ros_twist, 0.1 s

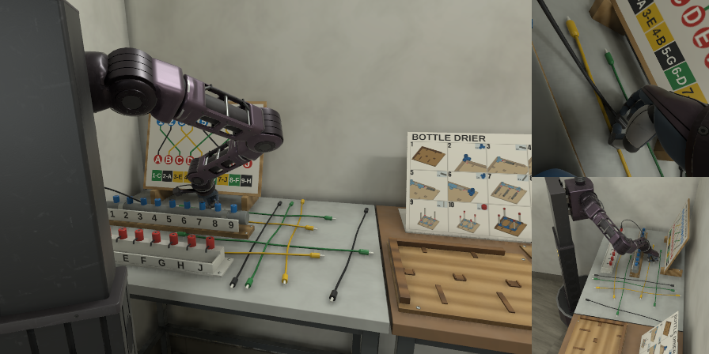R 444 -321 -1, -1 -17 -99, 100 -9 0, 8, tips 14 24 91, 15 54 92, 5 36 62, -8 34 55, -18 33 50. Base. Camera -613 -220 420, 93 -26 -27, -27 -96 -1

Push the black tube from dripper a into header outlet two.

twist: {linear: {x: 0.000, y: 0.000, z: 0.000}, angular: {x: 0.00, y: 0.00, z: 0.00}}
gripper: {position: 0.003}
thumb: {thumb_x: 0.000, thumb_y: 0.000, thumb_z: 0.000}
index: {index_x: 0.005, index_y: -0.021, index_z: 0.000}
middle: {middle_x: 0.000, middle_y: 0.000, middle_z: 0.000}
ring: {ring_x: 0.000, ring_y: 0.000, ring_z: 0.000}
little: {little_x: 0.000, little_y: 0.000, little_z: 0.000}
cmd_vel: {linear: {x: 0.000, y: 0.000}, angular: {z: 0.00}}
